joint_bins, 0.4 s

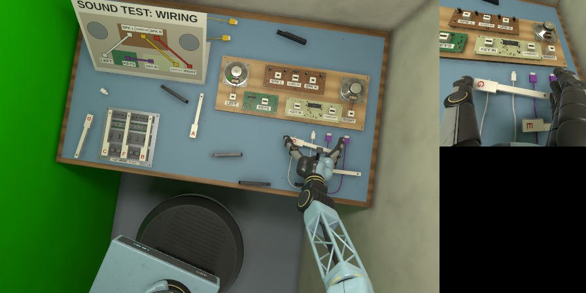R joints 60 46 34 123 -31 -19 65, 706 -253 61, 71 9 -70, 23 -97 10, 152, tips 0 -94 175, 30 90 178, 0 91 178, -30 95 176. Torso joints 541. Base. Camera 500 14 1205, 6 3 -100, 39 -92 -1

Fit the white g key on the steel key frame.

111 114 121 163 147 84 123 255 128 128 128 128 128 128 128 127 129 128 128 128 127 128 128 128
